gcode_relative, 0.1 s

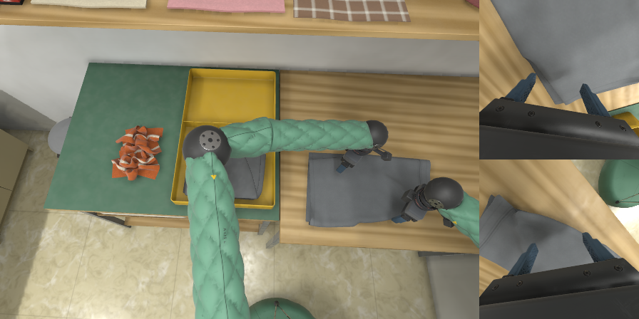R 703 -122 95, -1 0 -100, -95 32 0, 88. L 814 96 95, -1 0 -100, -94 34 1, 87. Base. Camera 333 332 1046, 34 13 -93, 35 -94 -1

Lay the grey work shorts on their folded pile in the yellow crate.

T1 G91 G1 X-2.6 Y4.3 Z-0.8 A-0.1 B0.0 C-3.9 S86.4
T2 G91 G1 X6.8 Y-5.6 Z-0.1 A0.0 B0.2 C-3.7 S86.5
